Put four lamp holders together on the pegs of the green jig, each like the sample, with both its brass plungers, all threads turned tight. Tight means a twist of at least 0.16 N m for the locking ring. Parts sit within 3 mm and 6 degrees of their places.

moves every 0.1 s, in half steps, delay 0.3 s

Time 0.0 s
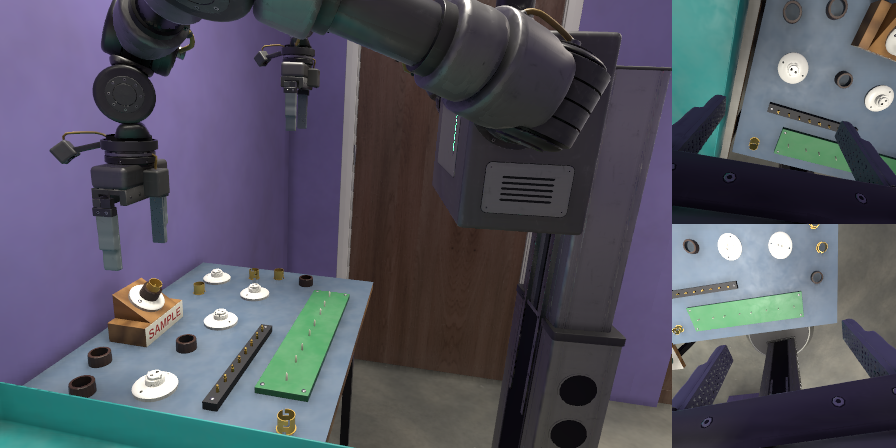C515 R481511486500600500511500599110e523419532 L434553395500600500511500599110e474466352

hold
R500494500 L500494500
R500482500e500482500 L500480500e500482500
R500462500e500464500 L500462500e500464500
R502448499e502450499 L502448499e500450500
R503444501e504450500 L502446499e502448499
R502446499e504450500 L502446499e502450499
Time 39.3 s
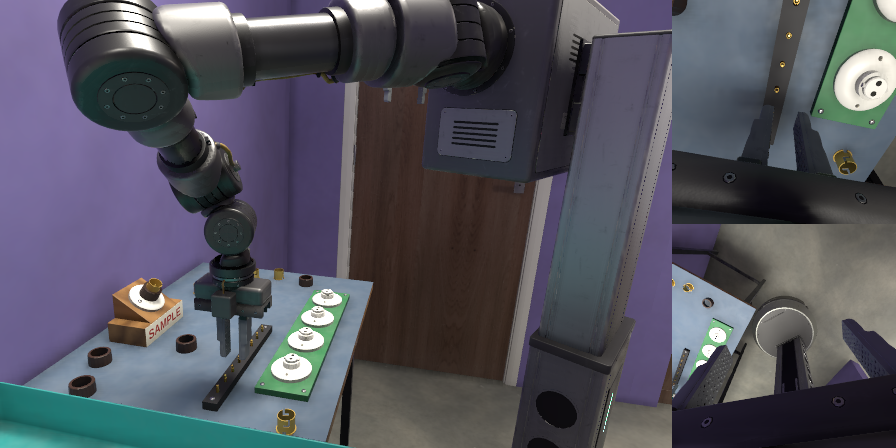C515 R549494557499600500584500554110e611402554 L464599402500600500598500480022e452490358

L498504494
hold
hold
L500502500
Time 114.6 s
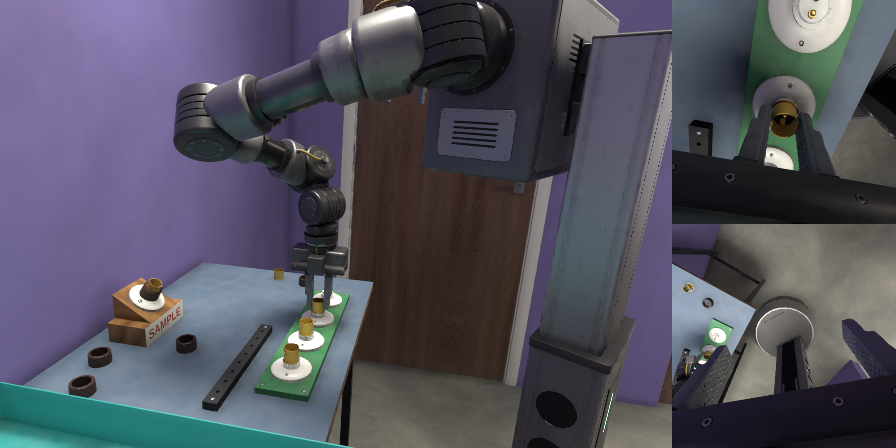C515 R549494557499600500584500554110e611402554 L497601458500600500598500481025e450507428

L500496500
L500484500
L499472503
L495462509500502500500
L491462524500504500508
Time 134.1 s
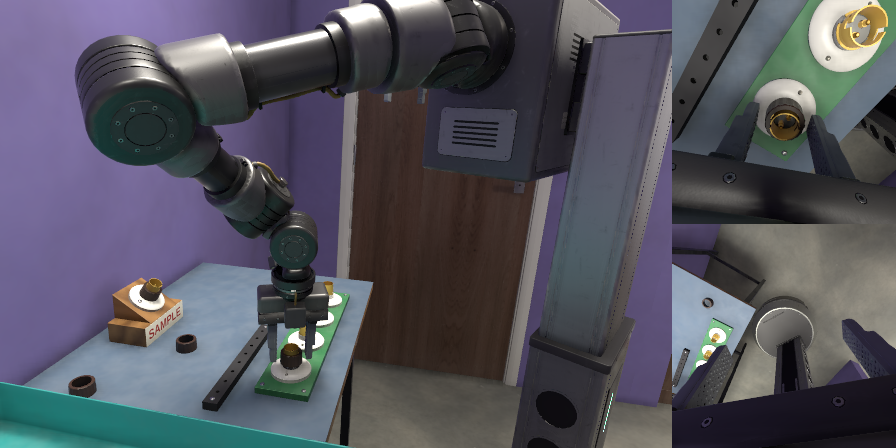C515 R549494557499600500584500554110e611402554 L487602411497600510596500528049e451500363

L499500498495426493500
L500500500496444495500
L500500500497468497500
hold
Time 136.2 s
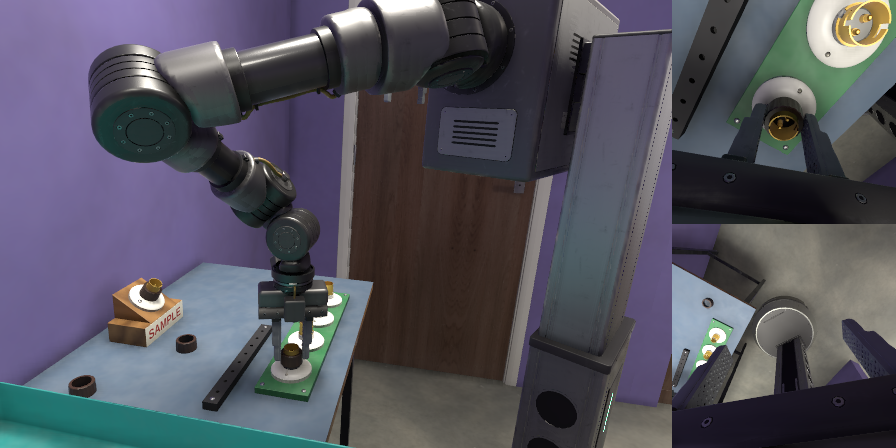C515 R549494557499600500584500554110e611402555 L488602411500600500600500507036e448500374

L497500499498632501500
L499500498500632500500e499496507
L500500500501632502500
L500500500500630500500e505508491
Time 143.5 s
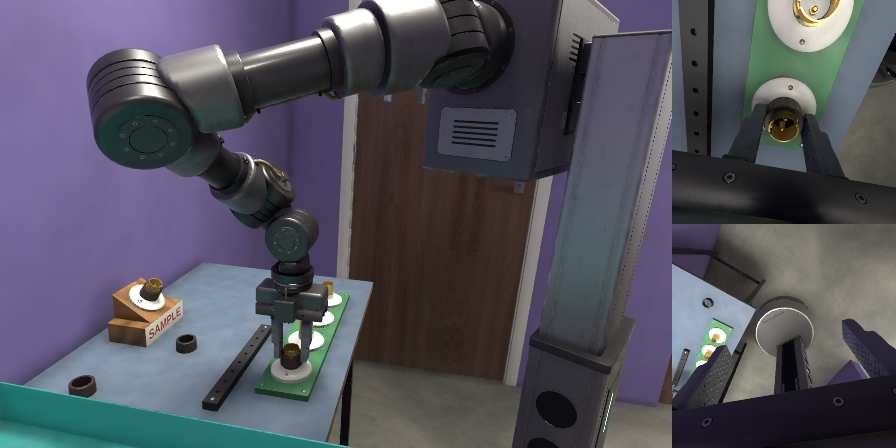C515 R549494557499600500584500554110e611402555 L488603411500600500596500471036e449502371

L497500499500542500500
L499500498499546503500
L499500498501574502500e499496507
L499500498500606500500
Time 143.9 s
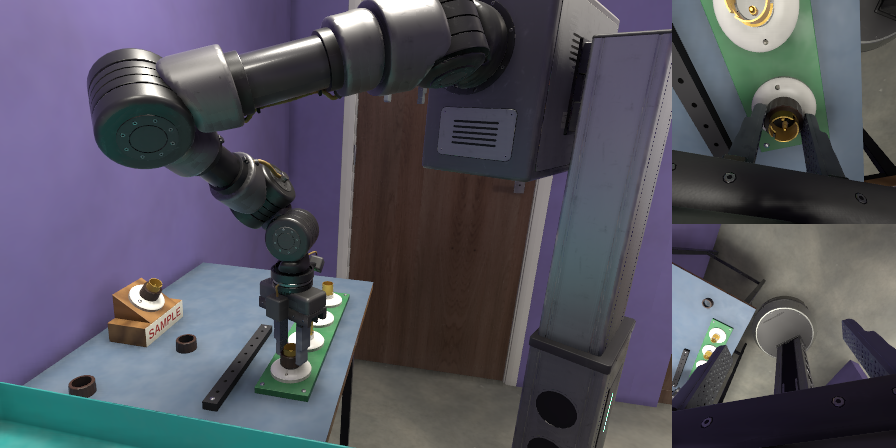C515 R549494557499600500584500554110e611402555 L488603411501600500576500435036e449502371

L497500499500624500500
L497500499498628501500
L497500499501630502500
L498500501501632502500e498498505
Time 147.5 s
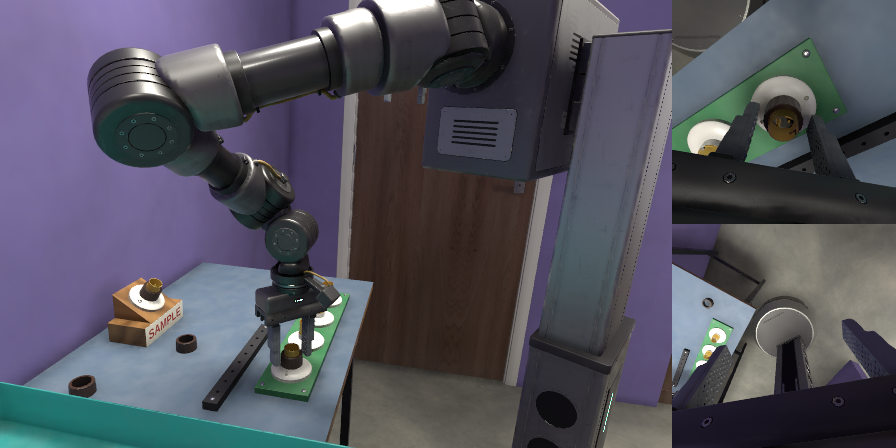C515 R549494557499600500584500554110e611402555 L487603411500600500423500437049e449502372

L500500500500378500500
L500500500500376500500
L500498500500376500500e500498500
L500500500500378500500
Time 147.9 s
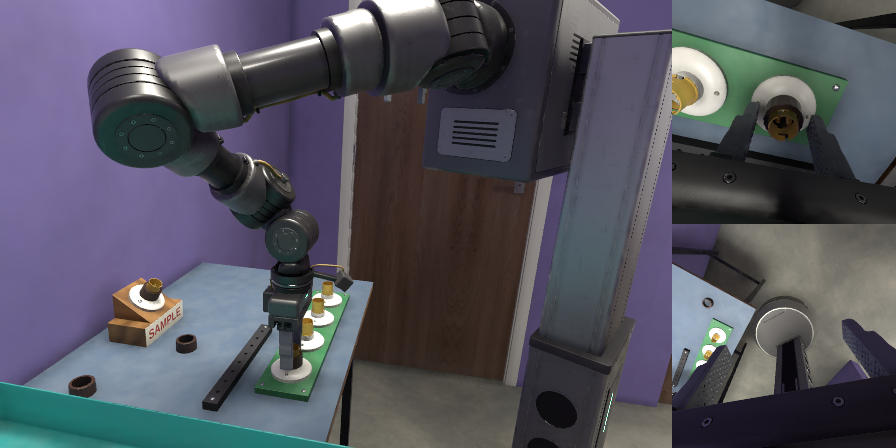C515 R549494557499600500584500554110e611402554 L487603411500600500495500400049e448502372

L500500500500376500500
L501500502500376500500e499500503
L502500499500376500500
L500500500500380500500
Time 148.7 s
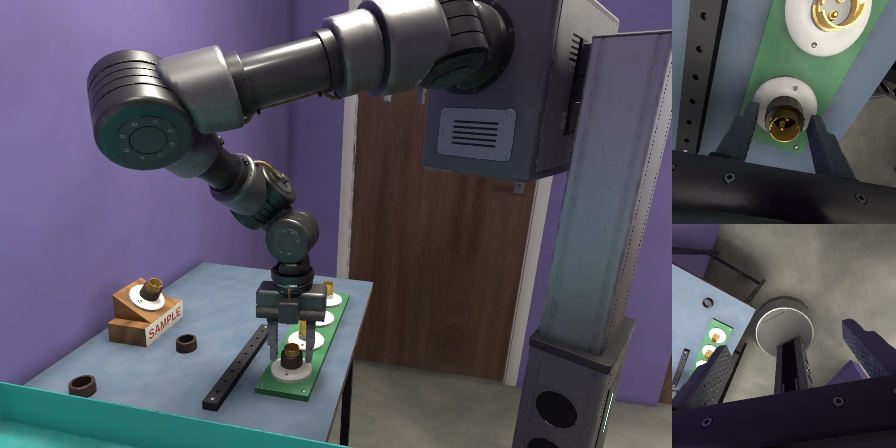C515 R549494557499600500584500554110e611402554 L487603411500600500600500505049e449502371

hold
hold
L500498500500502500460
L500498500500500500460
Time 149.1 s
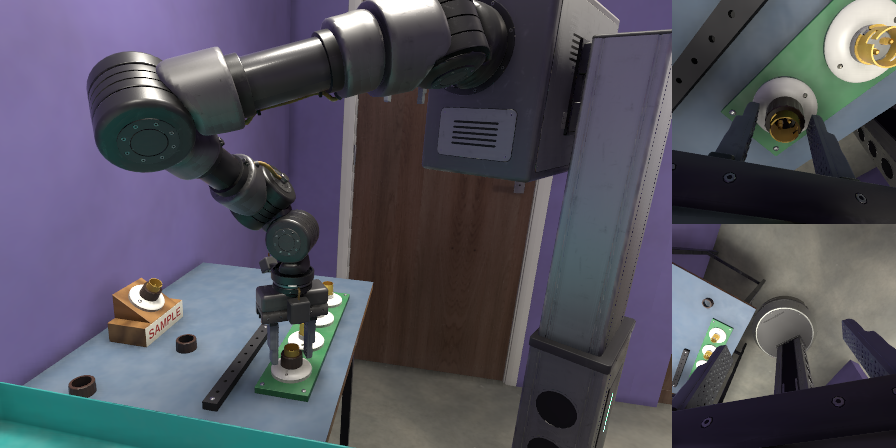C515 R549494557499600500584500554110e611402554 L487603411500600500592500539049e449503371

L500500500500500500460
hold
L500500500498500501490
L500500500500500500490
L500500500500512500490
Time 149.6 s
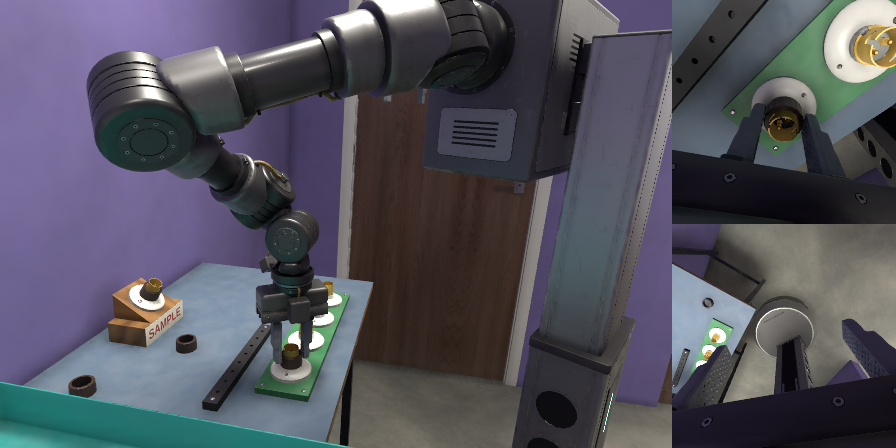C515 R549494557499600500584500554110e611402554 L487603411500600500592500539037e449502371

L499500498500534500500e499496503
L500500500500566500500
L500500500500596500500
L500500500500614500500
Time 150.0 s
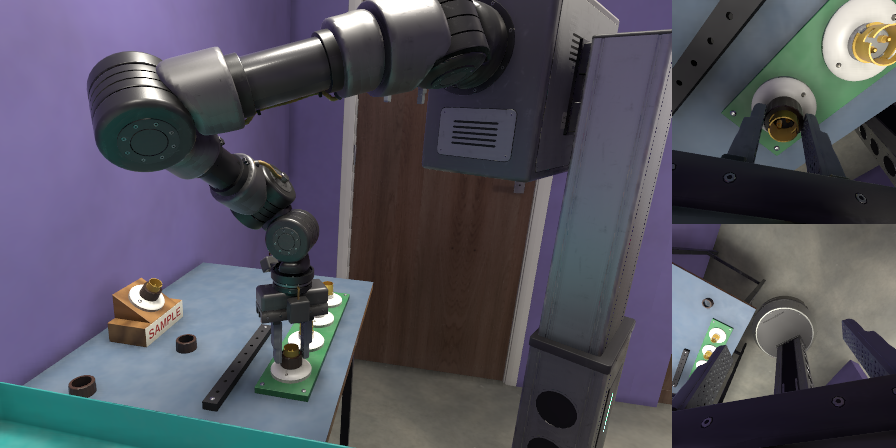C515 R549494557499600500584500554110e611402554 L488603411500600500594500534037e449503371

L499500498500622500500e500498504
L499500498500624500500
L499502498500624500500
L499502498500624500500e498498505
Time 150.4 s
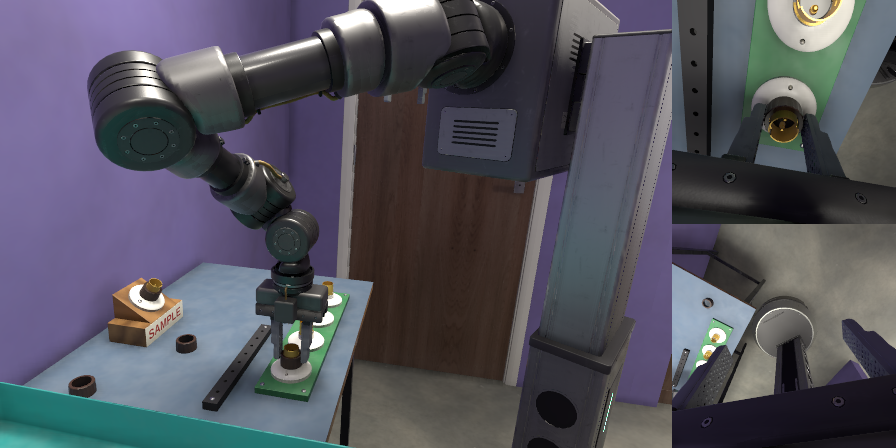C515 R549494557499600500584500554110e611402555 L488603411500600500595500470037e449502371

L499500498501624502500
L499500498501624502500
L498500501500624500500
L498500501498622501500e497500508
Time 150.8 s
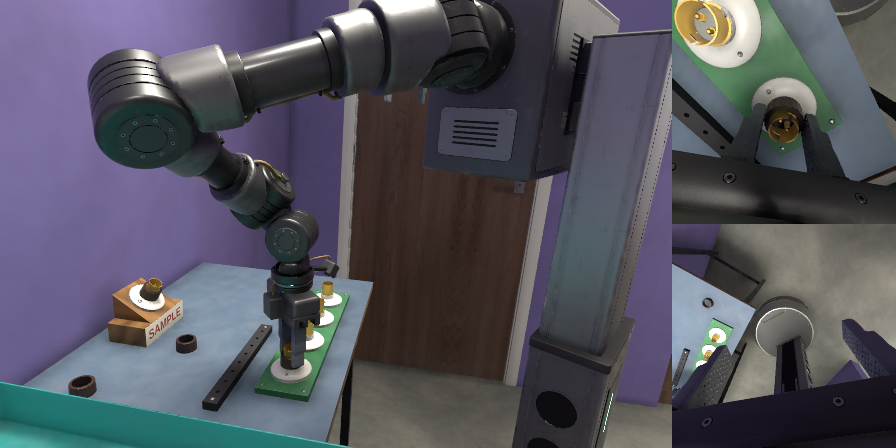C515 R549494557499600500584500554110e611402555 L488603411501600500542500409037e449502371

L498500501500622500500
L498500501500622500500
L500500500500622500500e497498503
L500500500501624502500
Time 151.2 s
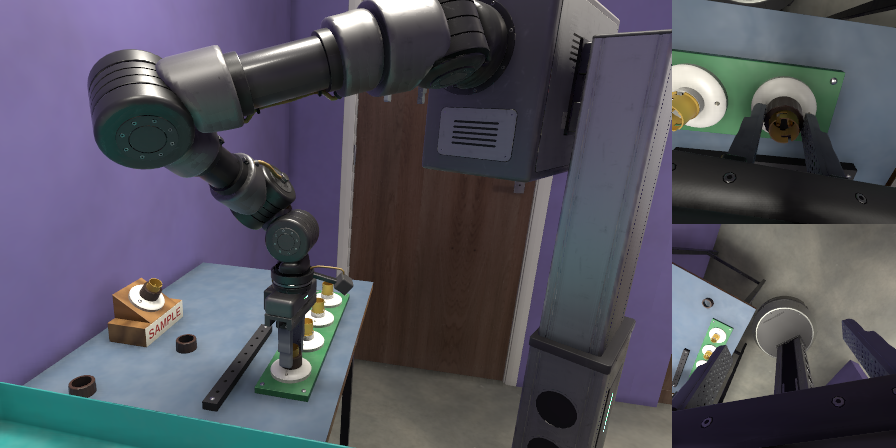C515 R549494557499600500584500554110e611402554 L488603411500600500460500408037e448502372

L500500500500624500500
L498500501500624500500e497496499
L498500501500624500500
L498500501500624500500
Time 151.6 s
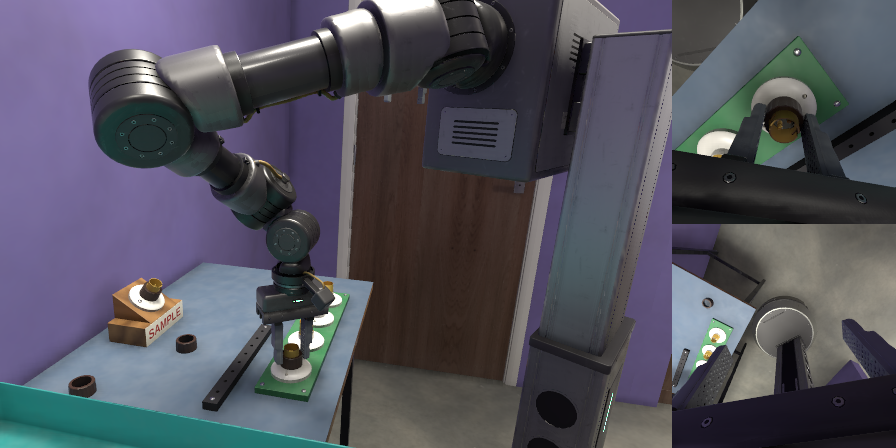C515 R549494557499600500584500554110e611402555 L488603411500600500405500468037e448502373

L500500500500622500500e498498501
L500500500500624500500
L500500500500624500500
L500500500500612500500
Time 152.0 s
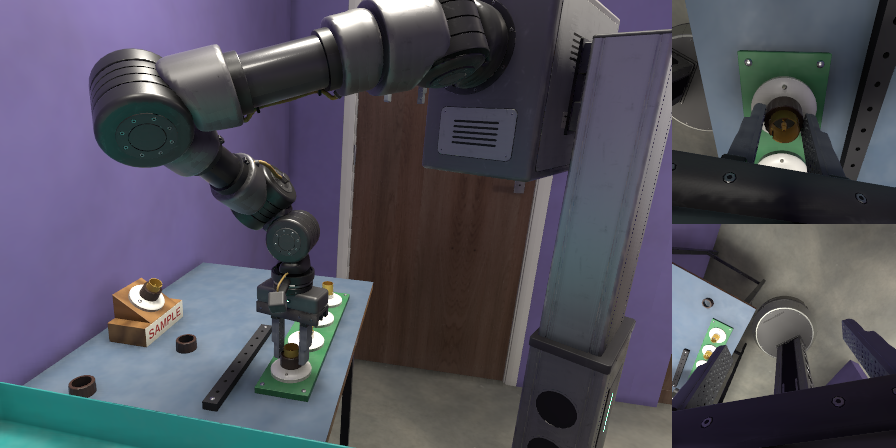C515 R549494557499600500584500554110e611402555 L487603411500600500413500549037e448502373

L500500500500588500500e498496501
L499500498500556500512
L500500500500528500500
hold
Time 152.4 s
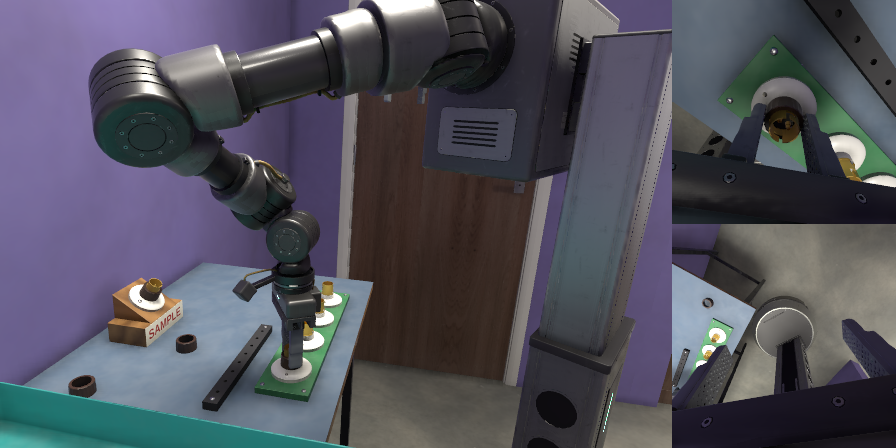C515 R549494557499600500584500554110e611402555 L488603411500600500472500596037e448502373

hold
L500500500500486500500
L500500500500464500500
L500500500500434500500
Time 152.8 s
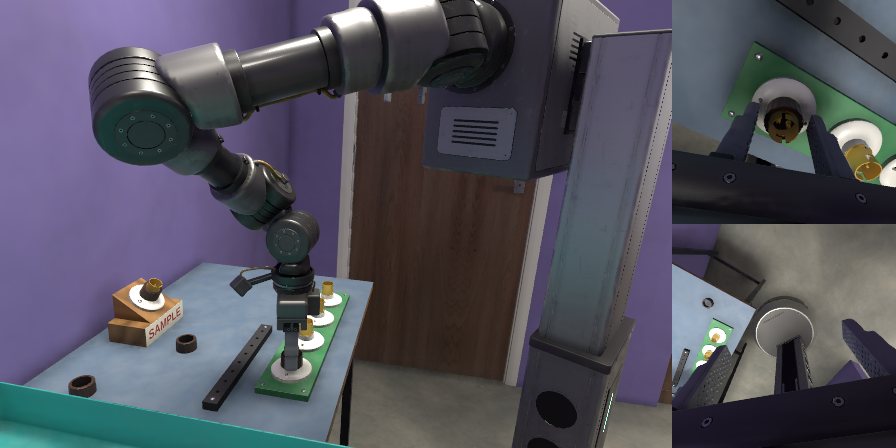C515 R549494557499600500584500554110e611402555 L487603411500600500491500600049e448501373

L500500500500406500500
L500500500500386500500e498500501
L500500500500378500500
L500498500500378500500
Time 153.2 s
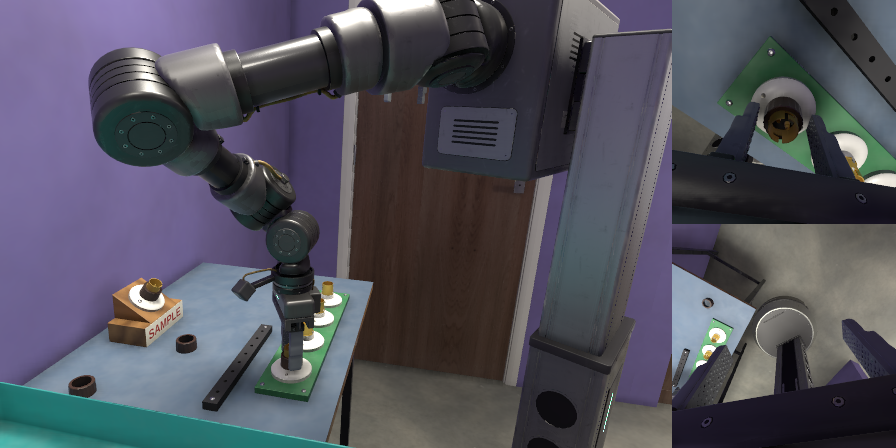C515 R549494557499600500584500554110e611402555 L487603411500600500461500592049e448501373

L502500499500378500500
L502500499500378500500e499498503
L500500500500378500500
L498498501500378500500
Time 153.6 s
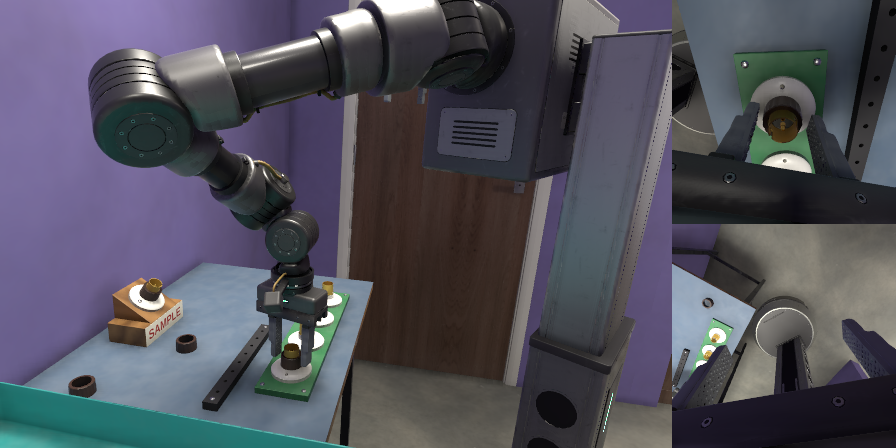C515 R549494557499600500584500554110e611402554 L487603411500600500406500535049e448502373

L500500500500376500500
L502500499500376500500
L502500499500378500500e499498503
L500500500500376500500
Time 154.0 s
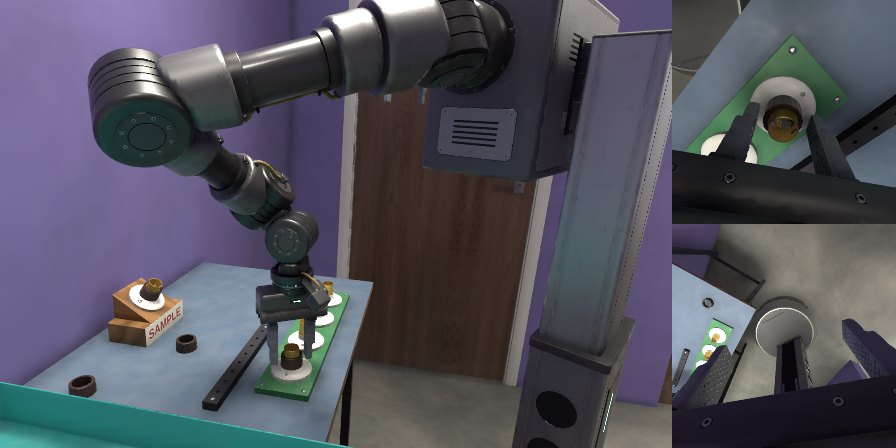C515 R549494557499600500584500554110e611402555 L487603411500600500411500455049e448501372

L498500501498378501500
L500500500498390501500
L500500500500412500500
L500500500500442500500
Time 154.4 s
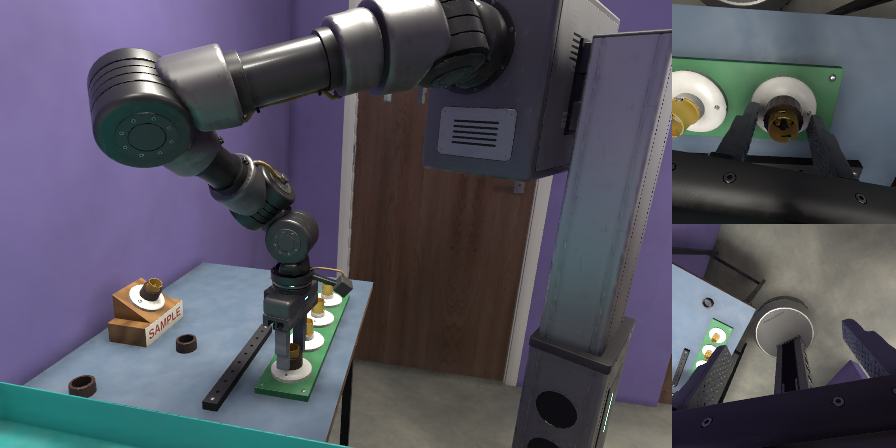C515 R549494557499600500584500554110e611402555 L487603411500600500474500403049e448501372

L500500500500472500500
hold
hold
L500500500500502500460
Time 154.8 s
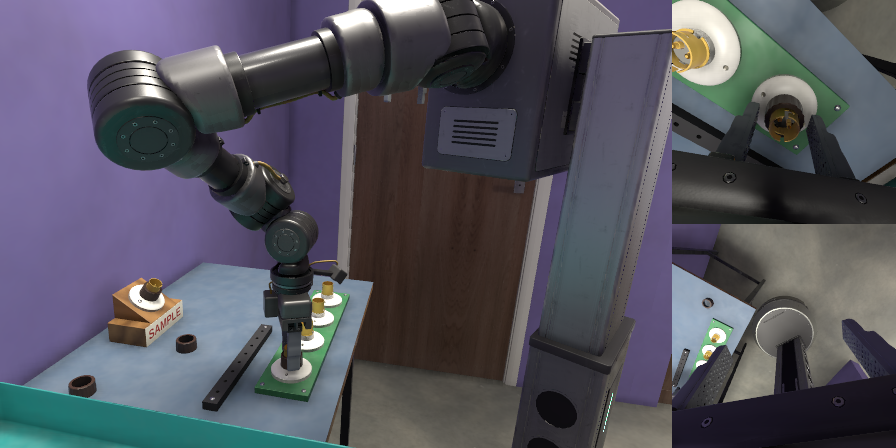C515 R549494557499600500584500554110e611402555 L487603411500600500527500404049e449502371

L502500499500500500460
L502500499500500500460
L500500500500500500463
L500500500500504500500
L500500500500520500500
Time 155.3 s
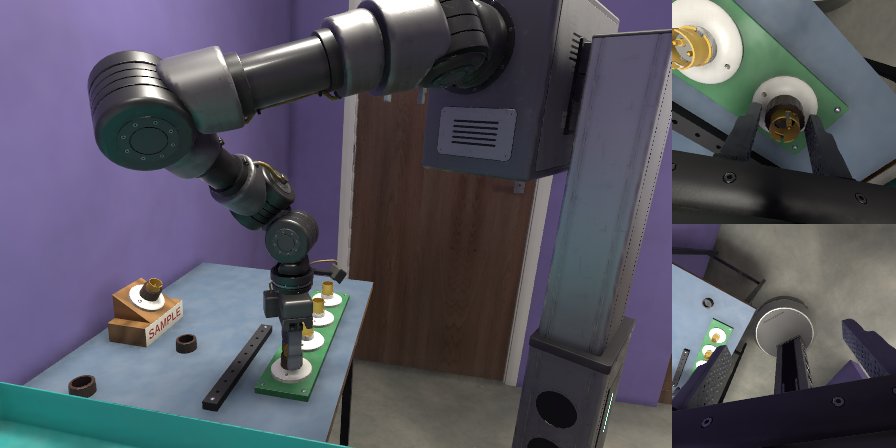C515 R549494557499600500584500554110e611402555 L487603411500600500528500404037e449502371

L500500500500540500500e496496506
L500500500500568500500
L500500500500590500500
L502500499500602500500
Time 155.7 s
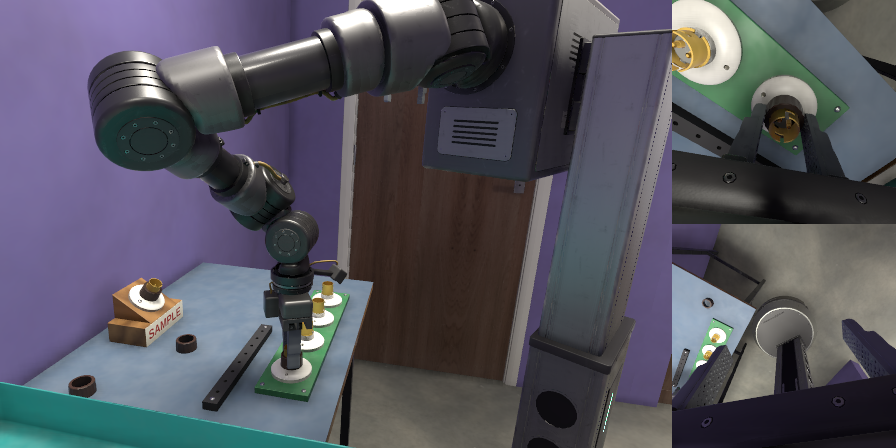C515 R549494557499600500584500554110e611402555 L487603411500600500524500403036e449502371

L502500499500602500500
L502500499500602500500e499498503
L500500500500602500500
L500500500500602500500
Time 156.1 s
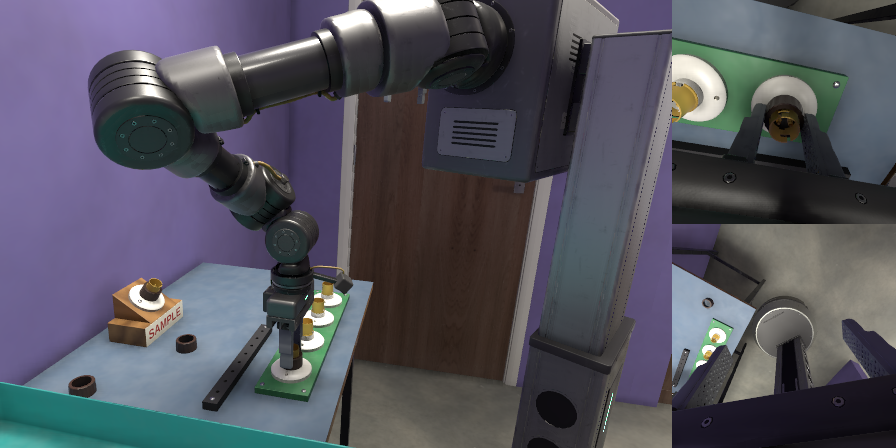C515 R549494557499600500584500554110e611402554 L487603411500600500470500405036e448502372

L499500498500594500500
L499500498500570500500
L499500498500544500500
L499500498498530501500e494496507
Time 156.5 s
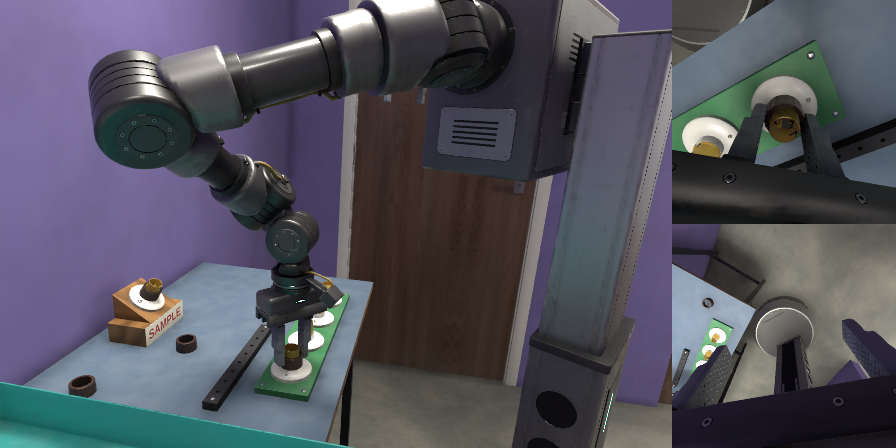C515 R549494557499600500584500554110e611402555 L487603411500600500416500446036e448502372

L499500498498526501500
L499500498498524501500
L499500498500524500500
L499500498500526500500
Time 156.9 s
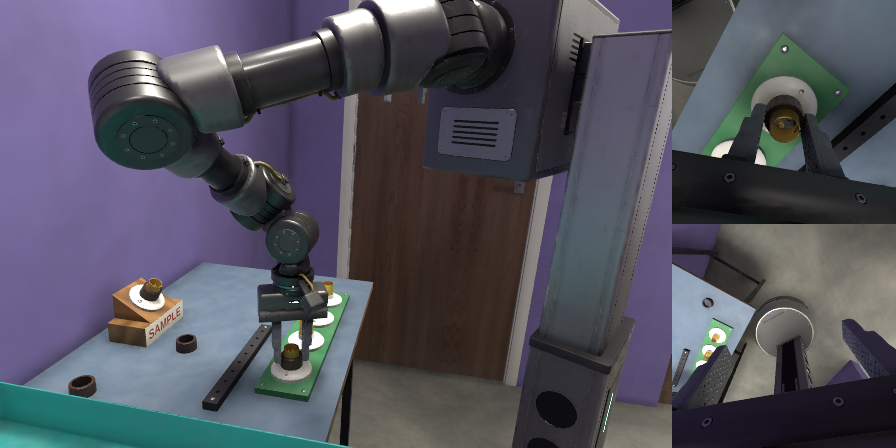C515 R549494557499600500584500554110e611402555 L488603411500600500402500480036e449502372

L499500498500526500500
L499500498500520500500
L499500498500514500500
L500500500500498500500
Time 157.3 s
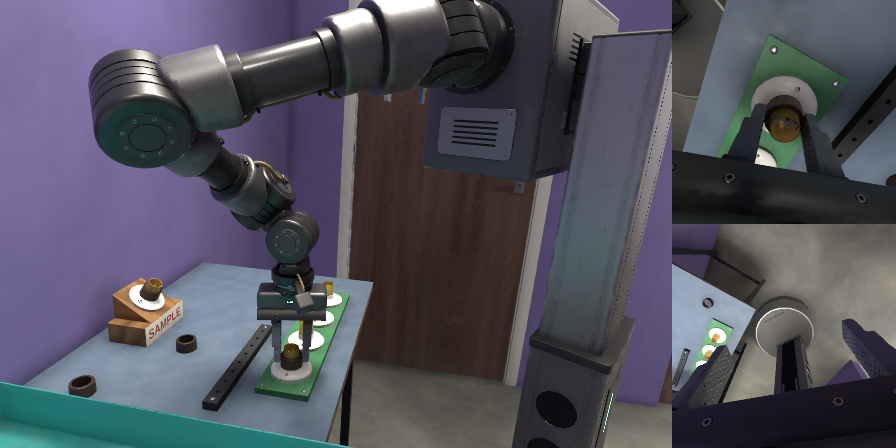C515 R549494557499600500584500554110e611402555 L488604411500600500400500497036e448502372

hold
hold
hold
hold
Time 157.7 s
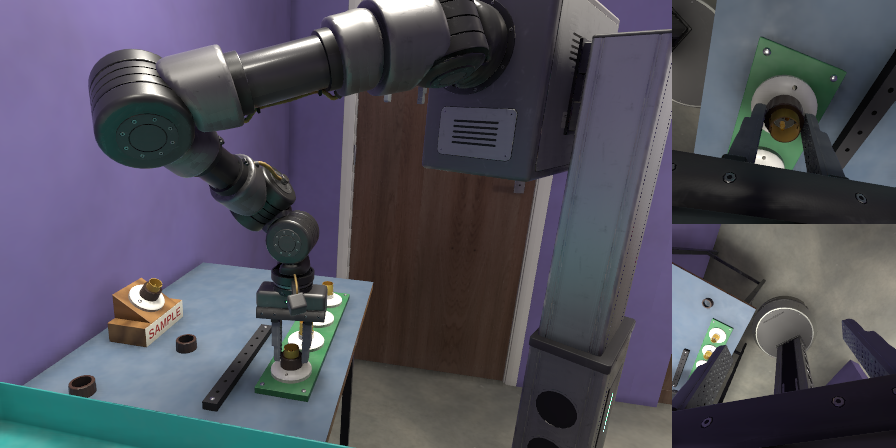C515 R549494557499600500584500554110e611402555 L488604411500600500400500505036e448502372

L500500500500498500513
hold
L500500500500500500500
hold
L500496500
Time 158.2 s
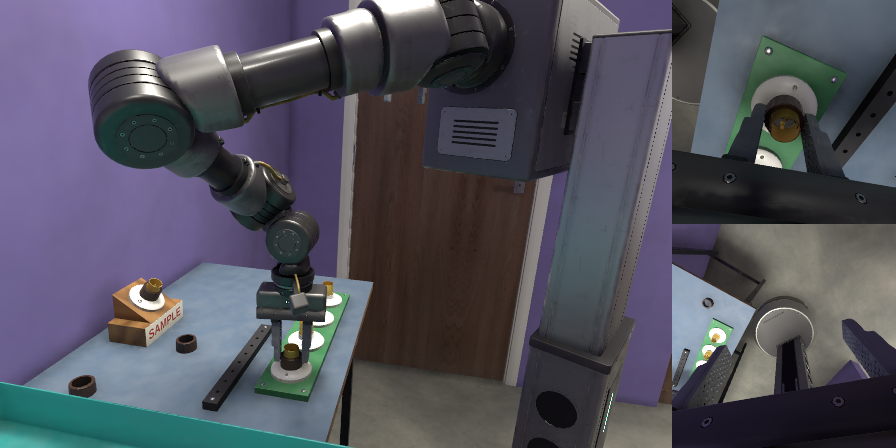C515 R549494557499600500584500554110e611402555 L488604411500600500400500503042e448502372

L500484500
L500468500
L496450500500496500500
L485444496500490500507
L461460491500474500500
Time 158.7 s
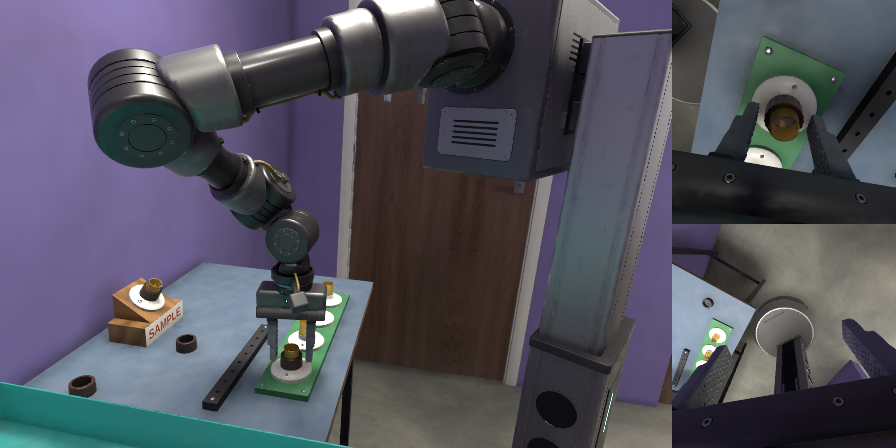C515 R549494557499600500584500554110e611402555 L488602411500600500400500503049e448501372

L435480487500458500500
L407496481498442501500
L388498479498430501500
L380500475500424500500
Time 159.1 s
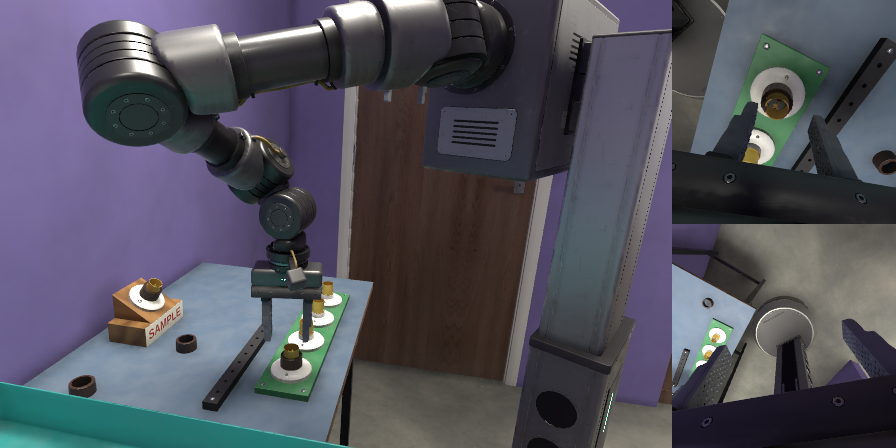C515 R549494557499600500584500554110e611402555 L484593411500600501400500495056e448494368

L379500476500422500500e514476466
L379500476500422500500e507480482
L381500477498424501500e500486496
L380500475499424503500e497492503
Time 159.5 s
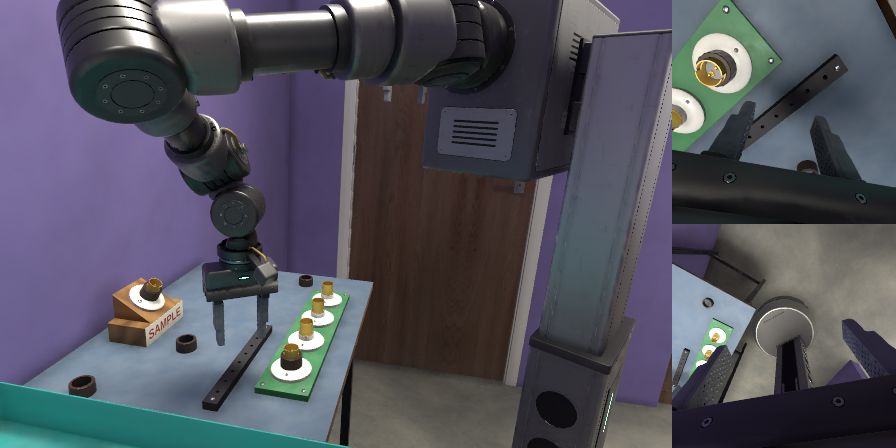C515 R549494557499600500584500554110e611402555 L464593407500600500412500453056e451488358

L379500476499422503500
L379502476501422502500
L381508477500424500500
L390526478498430501500
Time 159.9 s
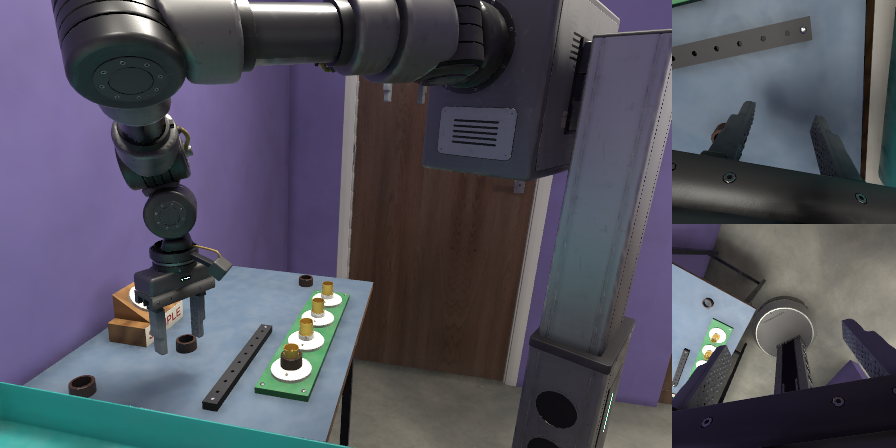C515 R549494557499600500584500554110e611402555 L441593402500600500447500415056e452485356

L403542481498438501500
L429544487499454503500
L455534491499472503500
L481518495499488503500
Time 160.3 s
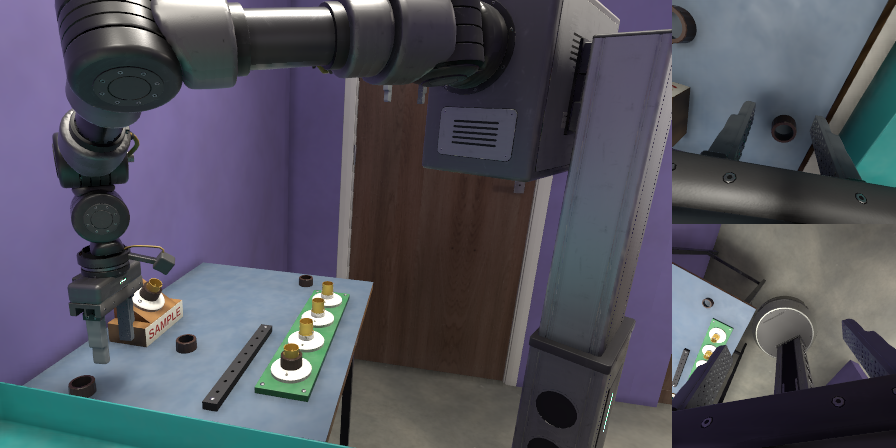C515 R549494557499600500584500554110e611402555 L417595398501600500497500400056e449487362

hold
hold
hold
hold
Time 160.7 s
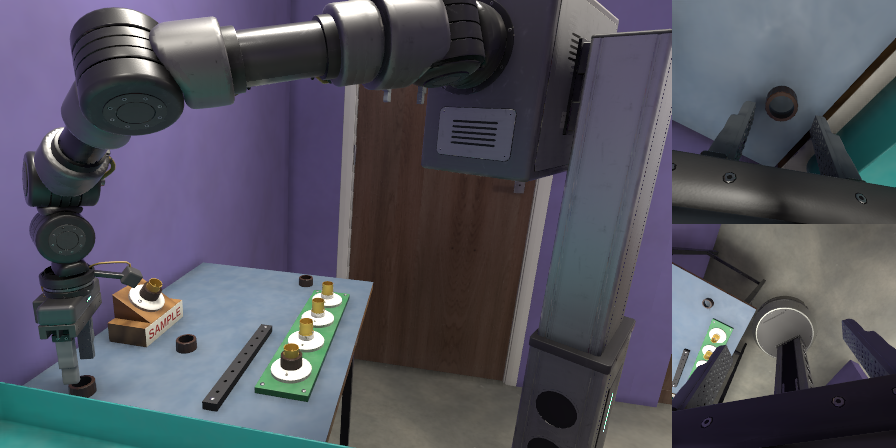C515 R549494557500600500584500554110e611402555 L407602396500600500520500402056e447493370

L499508503
L497518503
L500530504
L499534503
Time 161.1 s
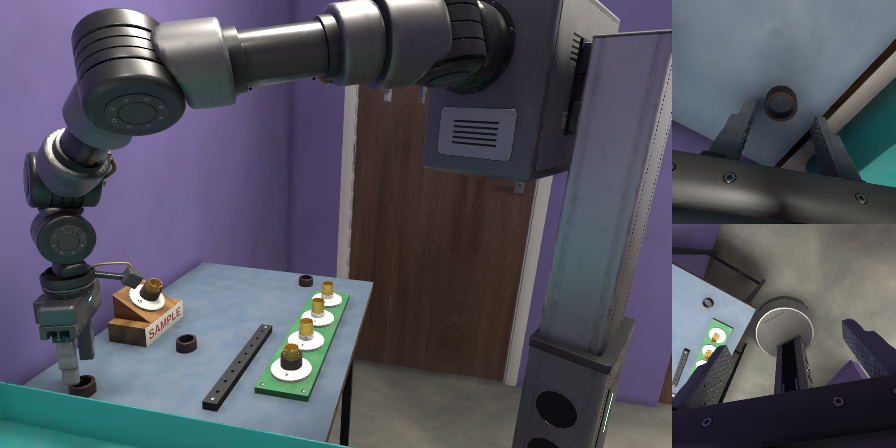C515 R549494557499600500584500554110e611402555 L407602395500600500520500402056e447493369

L501532502
L498526501
L500516500
L500508500502500499460
